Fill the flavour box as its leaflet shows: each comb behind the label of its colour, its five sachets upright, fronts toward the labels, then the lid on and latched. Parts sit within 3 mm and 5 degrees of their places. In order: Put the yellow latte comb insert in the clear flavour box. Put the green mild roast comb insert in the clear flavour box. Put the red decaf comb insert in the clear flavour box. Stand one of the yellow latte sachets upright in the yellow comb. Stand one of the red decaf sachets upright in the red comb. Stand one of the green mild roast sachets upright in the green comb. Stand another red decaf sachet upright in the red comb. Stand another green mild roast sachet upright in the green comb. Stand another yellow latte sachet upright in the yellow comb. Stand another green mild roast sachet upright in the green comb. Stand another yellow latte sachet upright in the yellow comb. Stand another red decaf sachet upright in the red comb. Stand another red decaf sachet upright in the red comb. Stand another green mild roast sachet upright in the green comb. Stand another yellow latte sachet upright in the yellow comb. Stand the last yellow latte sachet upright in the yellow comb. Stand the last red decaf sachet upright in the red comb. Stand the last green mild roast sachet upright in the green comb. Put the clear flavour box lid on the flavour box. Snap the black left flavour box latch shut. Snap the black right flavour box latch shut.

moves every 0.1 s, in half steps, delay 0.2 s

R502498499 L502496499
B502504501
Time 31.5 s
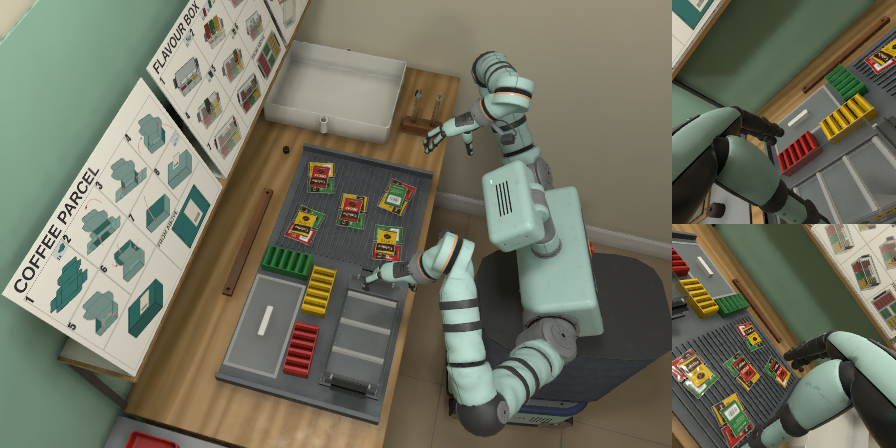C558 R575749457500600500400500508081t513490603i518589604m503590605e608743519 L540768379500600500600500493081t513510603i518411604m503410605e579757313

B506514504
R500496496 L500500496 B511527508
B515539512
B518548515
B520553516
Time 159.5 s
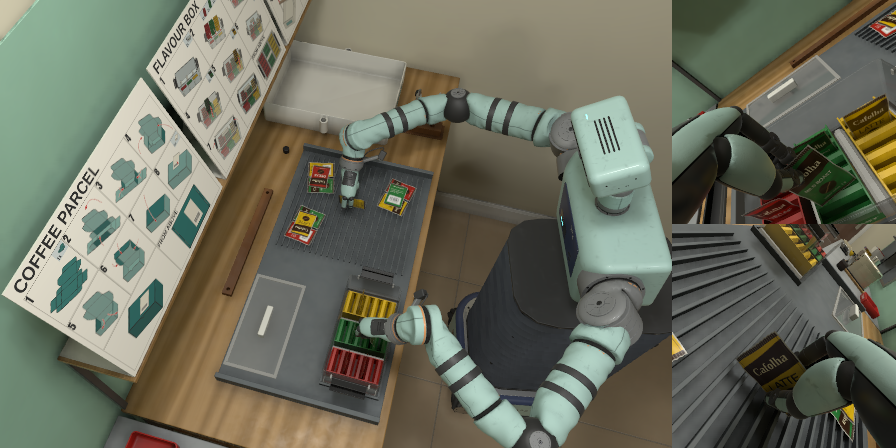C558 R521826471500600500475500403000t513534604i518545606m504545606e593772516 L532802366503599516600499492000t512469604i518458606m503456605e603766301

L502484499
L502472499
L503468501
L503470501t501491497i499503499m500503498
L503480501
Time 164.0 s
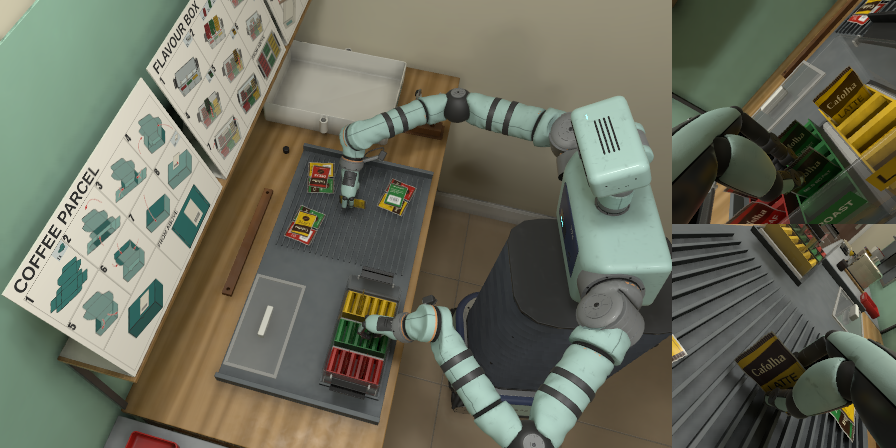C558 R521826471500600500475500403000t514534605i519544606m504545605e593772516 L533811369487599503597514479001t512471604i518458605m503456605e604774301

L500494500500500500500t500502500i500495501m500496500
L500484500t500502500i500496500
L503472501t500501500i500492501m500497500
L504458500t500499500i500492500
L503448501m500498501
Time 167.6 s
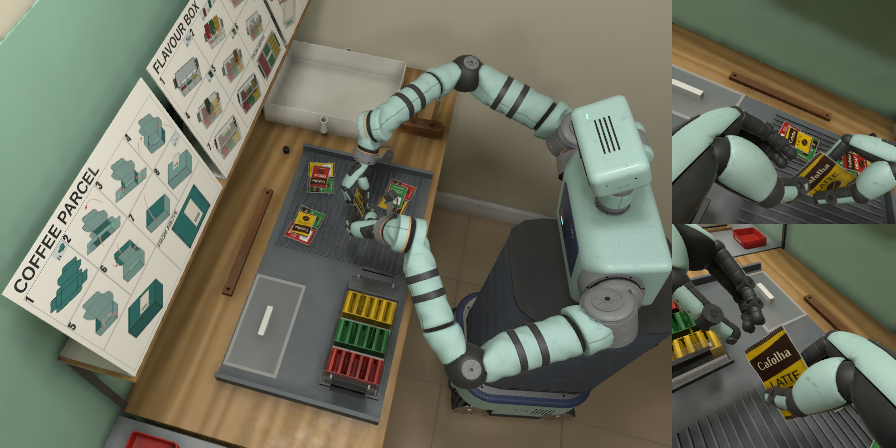C558 R528787444538582457408528471000t515535604i516545605m504543605e592743515 L523777431511549587587453515015t513475604i517447606m504447606e578773339

L506508521t500496500i500506500m500506500
L507502514i500506500m500506500
Lt500496500i500506499m500506499
Rt495515494m500496499 Lt500496500m500505499
L502498499t500498499i500502499m500501499
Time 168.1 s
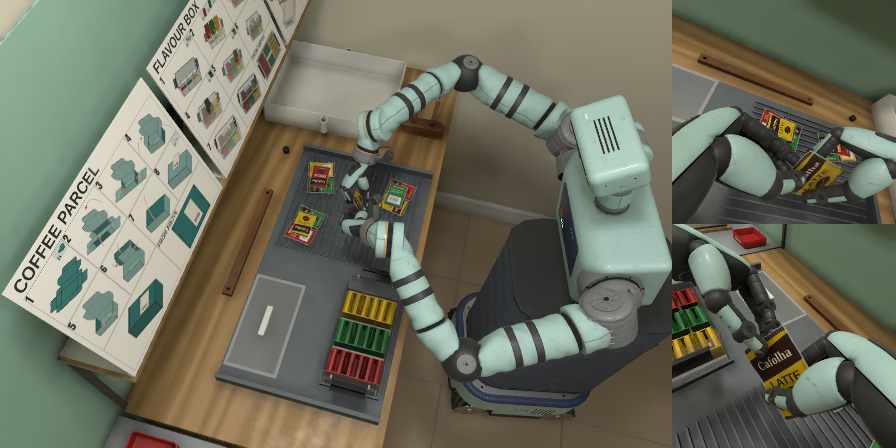C558 R527787444538582457408528471000t515535604i516545605m504544605e592743515 L523779435516545588586450510004t513470604i517454606m504454606e578775342

Lt500495498i500503499m500500499
Lt500492497i500504498m500501499
hold
Rt497512495i500490496m500497498 Li499505499
Rt499504499i500497499m500499500 Lt501493498i499505499
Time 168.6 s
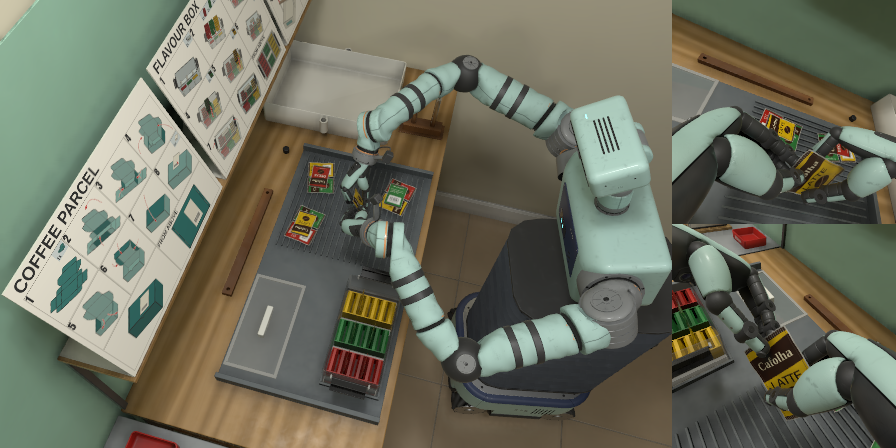C558 R527787444538582457408528471000t513535604i516546605m504544606e592743515 L523779435516545588586450510000t513469604i518457605m503456604e578775342

R502496499t500499500i500501500m500501500 L502494499m500502499
R502494499t500498500i500501500m500501500
Rt500498500i500502500m500502500 L502494499
R504494499t500498500i500502500m500503500
R504494500t500495500i500505500m500507500 L503494497
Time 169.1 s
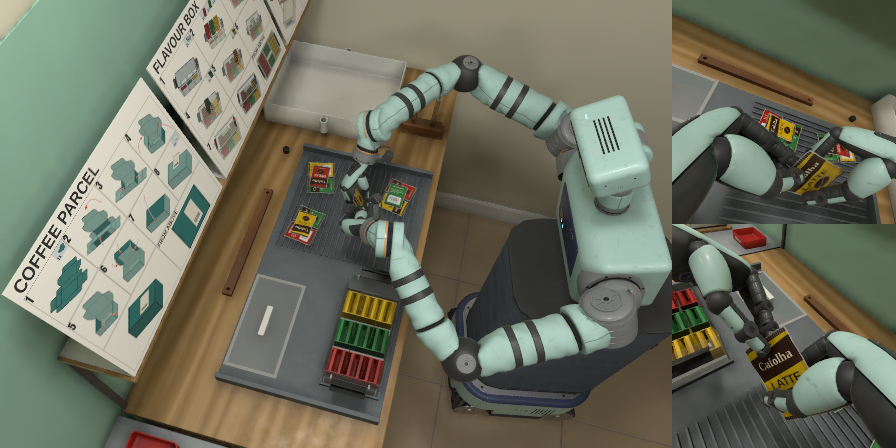C558 R527787444538582457408528471001t514532605i516548606m504545606e591743515 L523779435516545588586450510000t513468604i517457605m503456605e578775342

R505496507t499490500i501510500m500511500 L502490493
R505498513t499485500i501514500m500515500 L500482483
R506498528t499482500i501517500m500516500 L497466463
R508498540503502501500t500481499i501518499m500518499 L496452444497502503500
R522510547510508505500t500481499i501519499m500518499 L509452422481514513500
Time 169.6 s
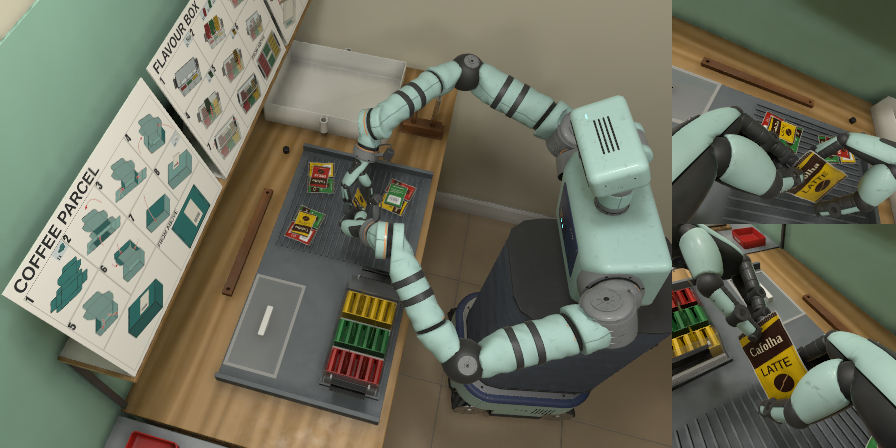C558 R528787446538582457408528471024t513521605i517559606m504558606e592742516 L523776432516545588586450510000t513468604i517457605m503456605e578774341

R537526552520516508500t500483500i501515500m500516500 L528458404466526523500
R546538553525522510500t500489500 L539466400456534529500
R550544554529524510500i500503500m500505500 L543478398449538534500
R552548553531524510500 L542502407447538535500
R551550551531524510500 L539526417446538533500
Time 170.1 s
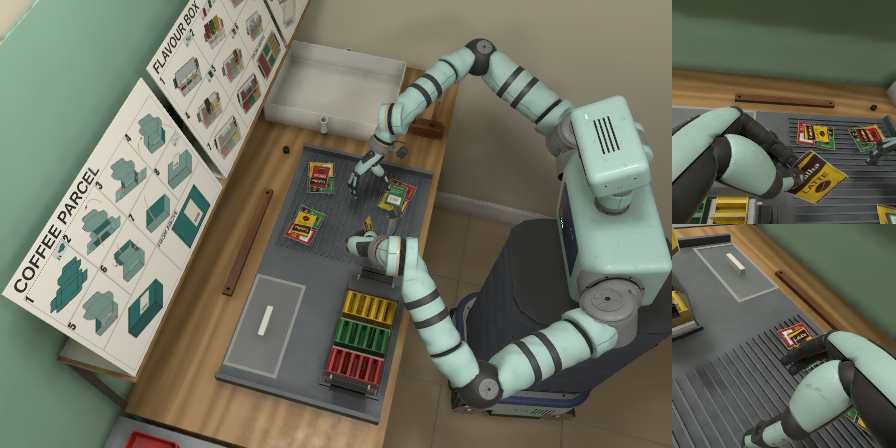C558 R535794460527590466404525488071t513498605i518582606m504581606e601739526 L528767408520570569595470503000t513468604i517457605m503456605e581764327

R549550552531524510500 L533556428446538533500e528522462
R549550552531524510500 L529580440450538532500
R545554547531522508500 L522586462465526522500
R538554539526520507500 L513582482480512510500
R524554523517512504500 L504578494
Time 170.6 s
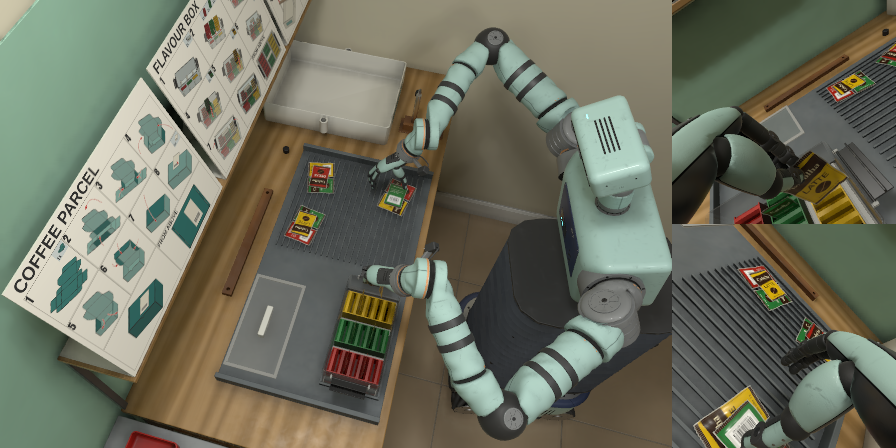C558 R548809475513598488402514516072t513497605i518582605m504582605e609736533 L536781387509597523597497477000t513468604i517457605m503456605e590765313

R510550509507504502500 L502568499498502501500
R505530502 L502540499
R504508500
L504498500
hold
